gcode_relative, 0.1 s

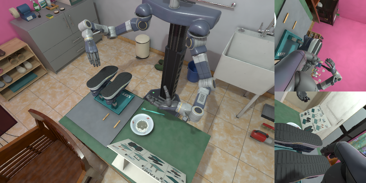R 518 -295 337, 17 15 -97, 48 85 21, 96, tips 15 -12 123, 21 106 124, 4 106 126, -13 107 122, -28 105 102. L 524 210 368, -16 -81 57, -54 55 63, 96, tips 15 11 123, 21 -105 124, 4 -106 125, -13 -106 122, -28 -103 103. Base. Camera 954 459 1039, -45 -40 -80, -62 78 -5

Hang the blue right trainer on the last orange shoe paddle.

T1 G91 G1 X-11.7 Y-13.7 Z4.7 A0.3 B-0.1 C-6.1 S96.0
